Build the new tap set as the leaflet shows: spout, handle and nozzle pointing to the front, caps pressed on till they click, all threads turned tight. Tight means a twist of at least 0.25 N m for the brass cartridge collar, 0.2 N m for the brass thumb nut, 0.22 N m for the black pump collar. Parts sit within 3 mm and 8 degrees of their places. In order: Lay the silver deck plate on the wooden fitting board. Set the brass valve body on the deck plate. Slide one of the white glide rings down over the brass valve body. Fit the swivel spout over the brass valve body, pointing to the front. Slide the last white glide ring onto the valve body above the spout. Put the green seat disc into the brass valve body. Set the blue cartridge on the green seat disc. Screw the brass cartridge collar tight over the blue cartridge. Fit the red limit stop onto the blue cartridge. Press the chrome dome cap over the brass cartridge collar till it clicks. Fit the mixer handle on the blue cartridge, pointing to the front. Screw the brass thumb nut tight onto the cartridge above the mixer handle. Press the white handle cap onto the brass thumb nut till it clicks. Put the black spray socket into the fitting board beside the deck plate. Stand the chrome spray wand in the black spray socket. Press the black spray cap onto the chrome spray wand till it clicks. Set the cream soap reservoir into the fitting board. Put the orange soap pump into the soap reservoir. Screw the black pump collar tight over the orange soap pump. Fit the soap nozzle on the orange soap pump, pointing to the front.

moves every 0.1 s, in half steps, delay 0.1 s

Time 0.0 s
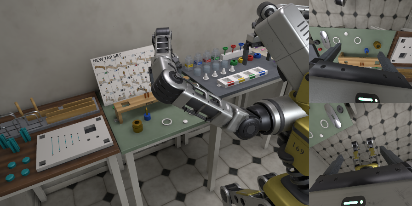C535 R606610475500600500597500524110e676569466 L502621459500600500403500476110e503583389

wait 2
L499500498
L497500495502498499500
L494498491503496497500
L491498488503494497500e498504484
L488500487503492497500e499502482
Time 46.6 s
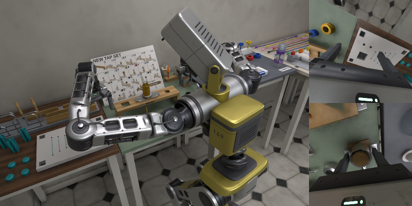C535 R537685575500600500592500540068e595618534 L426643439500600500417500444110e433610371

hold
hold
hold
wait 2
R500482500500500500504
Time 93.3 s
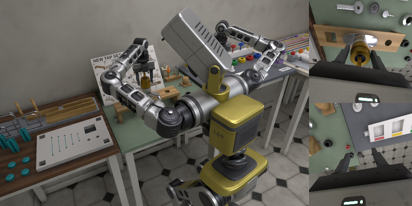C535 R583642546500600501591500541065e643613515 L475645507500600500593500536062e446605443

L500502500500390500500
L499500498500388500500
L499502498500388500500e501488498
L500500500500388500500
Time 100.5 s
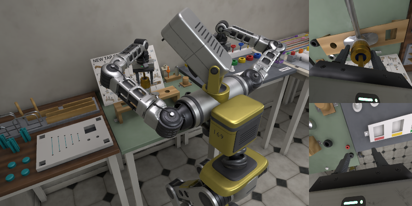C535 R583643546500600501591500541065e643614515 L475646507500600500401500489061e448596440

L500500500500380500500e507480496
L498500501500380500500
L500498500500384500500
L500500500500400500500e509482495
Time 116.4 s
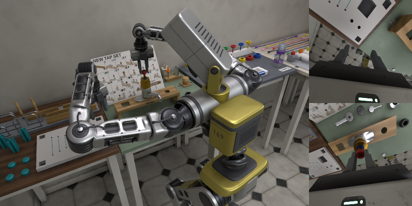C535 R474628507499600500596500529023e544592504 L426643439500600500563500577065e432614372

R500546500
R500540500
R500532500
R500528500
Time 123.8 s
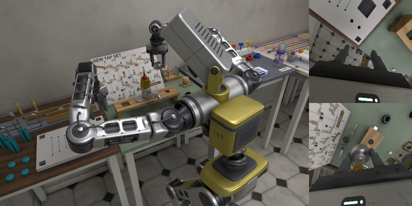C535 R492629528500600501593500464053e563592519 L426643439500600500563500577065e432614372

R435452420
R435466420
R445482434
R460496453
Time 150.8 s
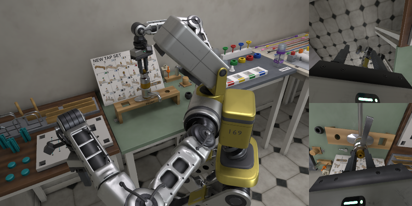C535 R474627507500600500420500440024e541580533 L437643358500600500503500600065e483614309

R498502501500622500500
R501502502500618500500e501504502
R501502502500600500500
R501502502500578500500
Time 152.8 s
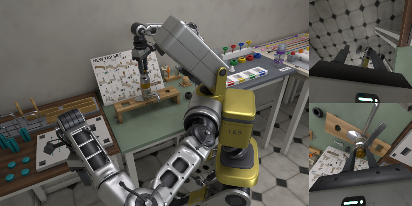C535 R474627507500600500464500407033e538588538 L437643358500600500503500600065e483614309

R500500500500388500500
R500500500500388500500e495512505
R500500500500388500500
R500500500500388500500
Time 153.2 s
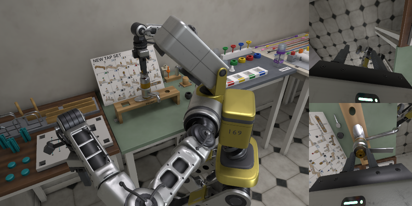C535 R474627507500600500544500410033e536591539 L437643358500600500503500600065e483614309

R500502500500390500500
R500500500500390500500e495510503
R500500500500388500500
R500500500500388500500e500498500
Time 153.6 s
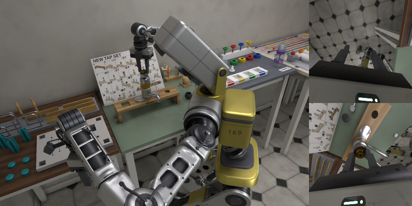C535 R474627507500600500596500471033e534595540 L437643358500600500503500600065e483614309

R500500500499388498500
R500498500500388500500e498502501
R500502500500388500500e501496498
R500500500500388500500
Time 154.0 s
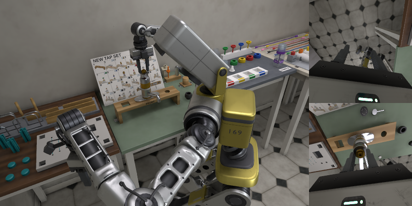C535 R474627507500600500586500551033e534595540 L437643358500600500503500600065e483614309

R499500498500388500500e496506501
R498500501500390500500
R500500500500406500500
R500500500500432500488
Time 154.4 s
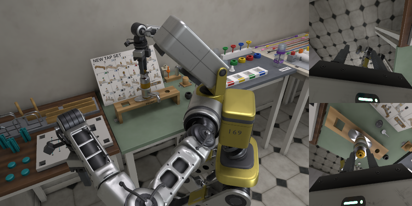C535 R474627507500600500521500598033e533596540 L437643358500600500503500600065e483614309

R500500500500486500500e502496499
R500500500500542500500
R500500500500582500500
R500500500500602500500
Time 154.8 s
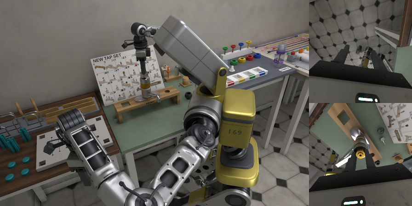C535 R474627507500600500507500600025e533596541 L437643358500600500503500600065e483614309

R500500500500610500500e509484495
R500500500500612500500
R500500500500612500500
R500500500500612500500e507484494
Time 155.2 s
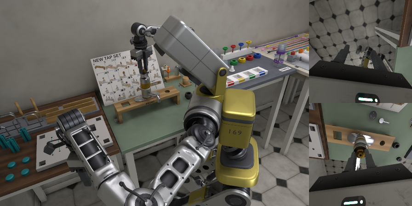C535 R474627507500600500575500566025e535594540 L437643358500600500503500600065e483614309

R500500500500612500500
R500500500500612500500
R500500500500612500500e509482494
R500500500500612500500
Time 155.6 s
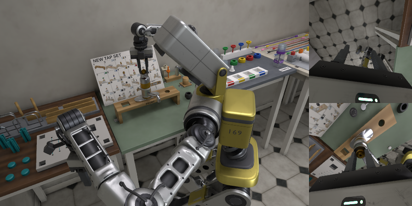C535 R474627507500600500599500489025e536591539 L437643358500600500503500600065e483614309

R500500500500612500500
R500500500500612500500e508482492
R500500500500612500500
R500500500500612500500
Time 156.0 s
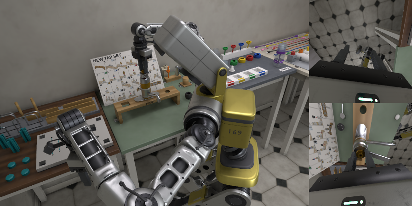C535 R474627507500600500559500420025e538587537 L437643358500600500503500600065e483614309

R500500500500612500500e510480489
R500500500500612500500
R500500500500612500500
R500500500500612500500
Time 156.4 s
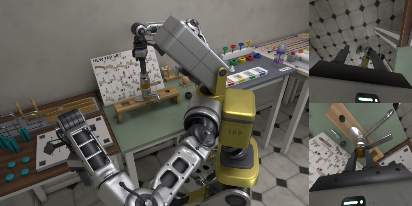C535 R474627507500600500481500402025e540583535 L437643358500600500503500600065e483614309

R500500500500612500500e508478485
R500500500500612500500e506486492
R500500500500612500500e501496498
R500500500500612500500e499504502
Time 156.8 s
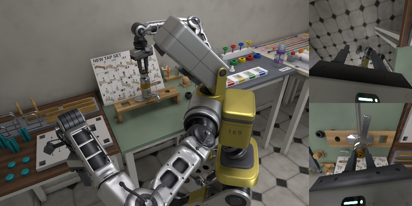C535 R474627507500600500415500447025e541580533 L437643358500600500503500600065e483614309

R500500500500612500500
R500500500500608500500e501502502
R500500500500594500500
R500500500500574500500
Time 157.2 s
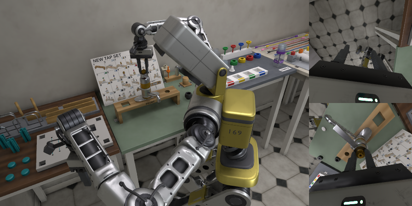C535 R474627507500600500403500525025e541580533 L437643358500600500503500600065e483614309

R500500500500542500500
hold
hold
R500500500500472500510
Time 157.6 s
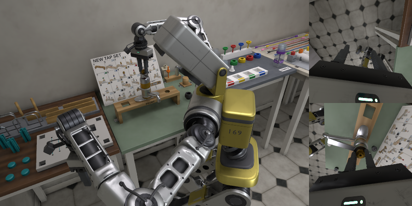C535 R474627507500600500418500557025e542579533 L437643358500600500503500600065e483614309

R500500500500442500508
R500500500500416500500
R500500500500398500500
R501500502500390500500e492518510
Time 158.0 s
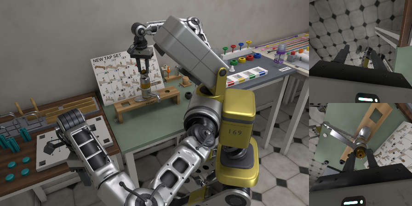C535 R474627507500600500403500523033e541581534 L437643358500600500503500600065e483614309

R500500500500388500500
R500500500500388500500
R500502500500388500500
R500500500500388500500e494514508
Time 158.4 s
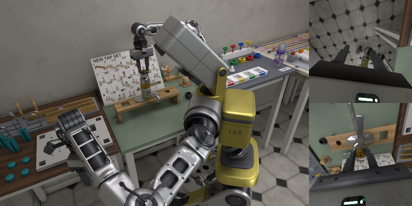C535 R474627507500600500417500444033e539586536 L437643358500600500503500600065e483614309

R500500500500388500500
R500500500500390500500
R500502500500390500500
R500500500500388500500e495512505
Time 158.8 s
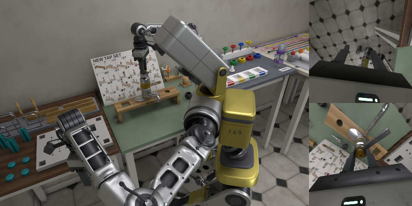C535 R474627507500600500484500401033e537589538 L437643358500600500503500600065e483614309

R500500500500388500500
R500500500500388500500
R500500500500388500500
R500500500500388500500e495512503
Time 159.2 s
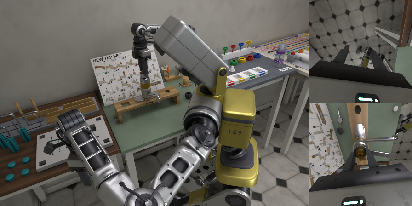C535 R474627507500600500562500421033e535593539 L437643358500600500503500600065e483614309

R500500500500388500500
R500500500500388500500
R500500500500388500500e502498499
R500500500500388500500
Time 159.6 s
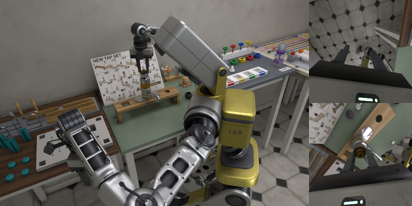C535 R474627507500600500600500492033e534596540 L437643358500600500503500600065e483614309

R500498500500388500500e498502501
R500502500499388498500e502496499
R500500500500388500500
R500500500500388500500e498506501
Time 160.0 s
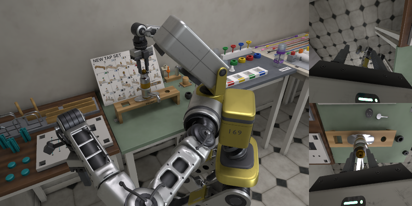C535 R474627507500600500574500568033e534595540 L437643358500600500503500600065e483614309

R500500500500392500500
R500500500500406500500
R500500500500432500488
R500500500500486500500
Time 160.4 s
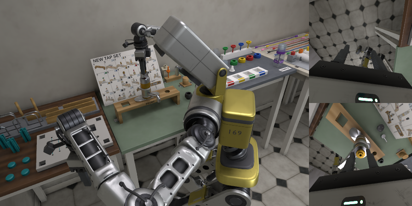C535 R474627507500600500505500600033e533597541 L437643358500600500503500600065e483614309

R500500500500540500500e504492499
R500500500500582500500
R500500500500604500500e507484496
R500500500500610500500
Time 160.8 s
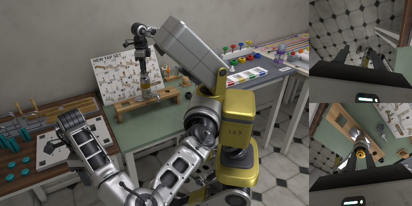C535 R474627507500600500524500597026e534596541 L437643358500600500503500600065e483614309

R500500500500610500500
R500500500500612500500e507484494
R500500500500612500500
R500500500500612500500
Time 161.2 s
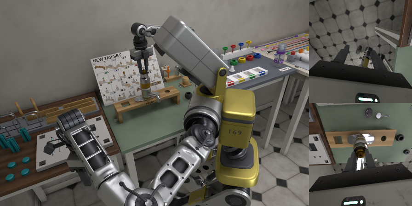C535 R474627507500600500587500549026e535593540 L437643358500600500503500600065e483614309

R500500500500612500500e509482494
R500500500500612500500
R500500500500612500500
R500500500500612500500e509482494
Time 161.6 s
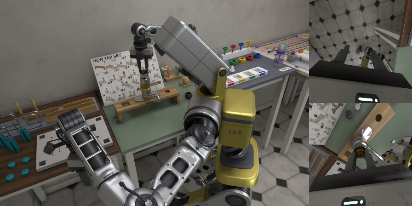C535 R474627507500600500595500469026e537590538 L437643358500600500503500600065e483614309

R500500500500612500500
R500500500500612500500
R500500500500612500500e508482490
R500500500500612500500
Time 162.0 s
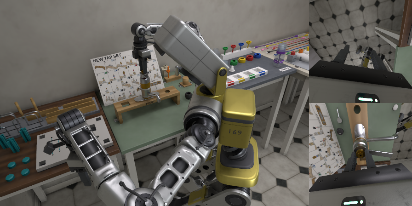C535 R474627507500600500542500409026e538587537 L437643358500600500503500600065e483614309

R500500500500612500500
R500500500500612500500e510480489
R500500500500612500500
R500500500500612500500
